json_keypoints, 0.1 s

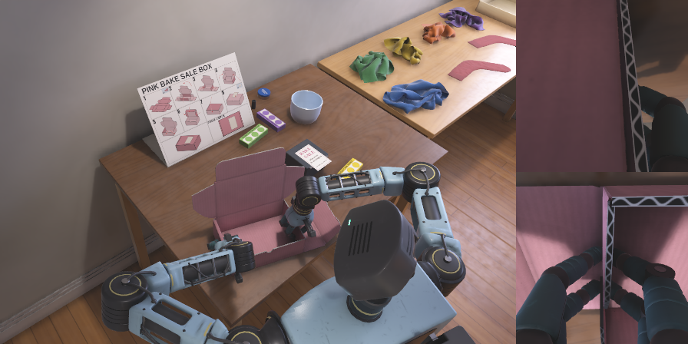R 451 -115 22, 10 1 -100, 4 100 1, 0, tips 19 -5 133, 19 9 131, -19 7 127, -19 -7 127. L 472 123 34, 65 -3 -76, 4 100 0, 16, tips 18 16 129, 19 -17 129, -19 -6 130, -19 16 129. Base. Camera -149 364 1093, 60 -32 -73, -41 -91 7
{"right": {"points": [439.0, -115.3, 141.5, 450.2, -124.6, 22.0, 451.1, -104.6, 22.2], "thumb": [19.3, -4.8, 133.1], "index": [18.6, 9.4, 131.3], "middle": [-18.6, 6.8, 127.3], "ring": [-18.6, -7.5, 127.4]}, "left": {"points": [393.4, 126.2, 124.7, 472.5, 141.0, 33.8, 470.9, 104.9, 33.7], "thumb": [18.1, 15.6, 129.0], "index": [18.6, -16.8, 129.0], "middle": [-18.6, -6.0, 129.7], "ring": [-18.6, 15.6, 129.4]}, "base": [0.0, 0.0, 0.000]}

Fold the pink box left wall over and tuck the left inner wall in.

{"right": {"points": [440.0, -115.1, 138.8, 451.1, -124.6, 19.3, 451.9, -104.6, 19.4], "thumb": [19.2, -1.0, 131.6], "index": [18.6, -3.7, 124.9], "middle": [-18.6, -4.1, 121.6], "ring": [-18.6, 3.5, 121.8]}, "left": {"points": [393.5, 129.9, 108.2, 477.2, 143.1, 21.5, 475.7, 108.9, 21.6], "thumb": [18.1, 13.8, 128.5], "index": [18.6, -16.5, 128.2], "middle": [-18.6, 1.3, 126.7], "ring": [-18.6, 10.8, 127.9]}, "base": [0.0, -0.1, 0.000]}
